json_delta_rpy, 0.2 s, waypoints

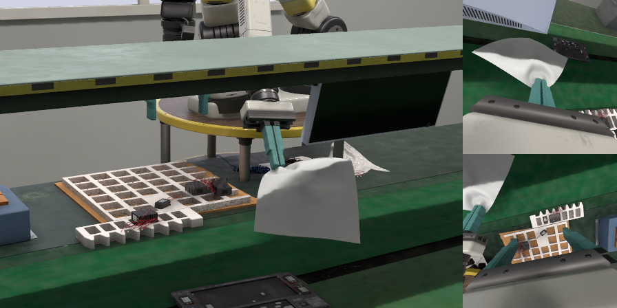R 404 -454 255, 0 0 -100, 0 -100 0, 110. L 508 -268 145, 67 -21 -71, -22 -97 8, 2. Camera 1810 -1176 618, -82 50 -28, 51 86 2

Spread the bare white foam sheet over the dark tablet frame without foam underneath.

{"right": {"position": {"x": 0.1, "y": -0.5, "z": 0.0}}, "left": {"position": {"x": 19.9, "y": -45.2, "z": -2.2}, "rotation": {"roll": -0.5, "pitch": -0.1, "yaw": -0.8}, "grip": 0.00}}
